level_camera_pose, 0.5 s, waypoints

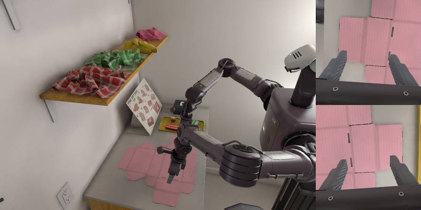R 101 783 929, -25 97 6, 23 0 97, 72. L 26 781 615, -25 97 6, 24 0 97, 72. Base. Camera 911, -2 53 85, 100 5 0
R525696482475597506523500597072 L507695404475597506524500597072 B500500500

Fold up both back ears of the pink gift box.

R505711495475597506523500597000 L484710406474596506523500597000 B499500500
